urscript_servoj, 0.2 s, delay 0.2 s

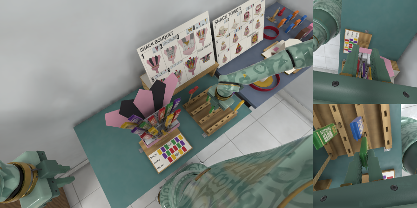R joints 64 57 -109 106 -139 65 135, 329 -298 141, 0 0 -100, -100 1 0, 12. L joints 101 76 -97 122 131 -100 -14, 359 312 437, 1 -18 -98, 100 -1 1, 22. Torso joints 497. Base. Camera 190 105 905, 38 -21 -90, -58 -82 -5
servoj([1.1176, 0.9947, -1.9068, 1.8550, -2.4263, 1.1391, 2.3487]) # right
rq_move(228) # right
servoj([1.7620, 1.3239, -1.6848, 2.1286, 2.2798, -1.7380, -0.2514]) # left
rq_move(205) # left
set_torso([0.497])
set_base([0.000, 0.000, 0.0000])

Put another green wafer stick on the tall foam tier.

servoj([1.3191, 0.9963, -1.8926, 2.0180, -2.3708, 1.3583, 2.3343]) # right
rq_move(231) # right
servoj([1.7626, 1.3237, -1.6846, 2.1273, 2.2810, -1.7390, -0.2519]) # left
set_base([0.000, 0.000, 0.0003])
